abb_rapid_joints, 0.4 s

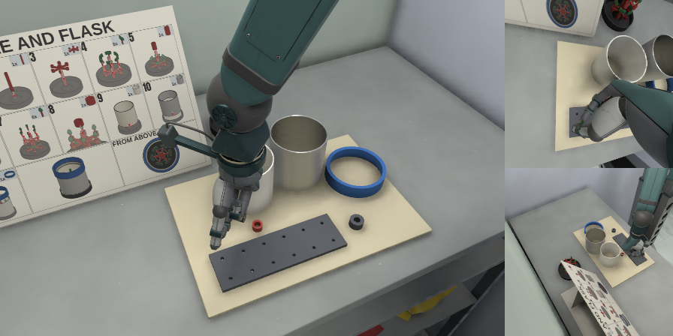R joints -34 57 98 25 84, 460 309 65, -38 46 -80, 52 -61 -60, 3, tips 21 21 124, 20 40 114, 5 40 64. Torso joints 817. Base. Camera 131 447 573, 61 -34 -72, -50 -87 -1
MoveAbsJ [-33.7,56.9,97.7,24.9,83.5], vmax, fine, tool0;
g_MoveTo 3.4;
Set_thumb [20.7,21.4,124.4];
Set_index [20.0,39.6,113.8];
Set_middle [5.1,40.0,63.7];
Set_torso [816.6];
Set_base [0.0,0.0,0.0];

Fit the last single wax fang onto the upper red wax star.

MoveAbsJ [-28.1,51.0,96.2,31.5,84.8], vmax, fine, tool0;
g_MoveTo 1.8;
Set_thumb [20.0,22.3,124.3];
Set_index [20.0,39.0,113.4];
Set_middle [5.3,39.9,63.6];
Set_base [0.1,0.0,0.0];
